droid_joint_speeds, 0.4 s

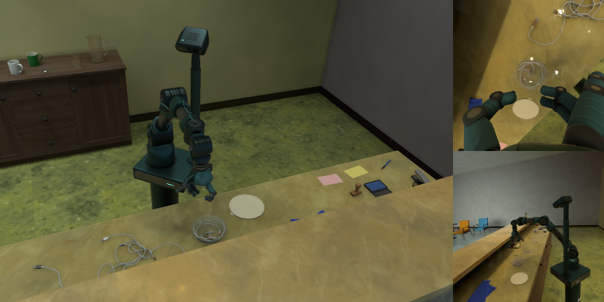R joints -44 34 65 0 77 147, 496 461 277, 5 5 -100, -23 -97 -6, 38, tips 0 -29 129, 35 100 131, 12 27 131, -12 27 131, -35 102 130. Camera 1655 962 1399, -77 -27 -57, -36 93 5

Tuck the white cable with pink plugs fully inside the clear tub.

done
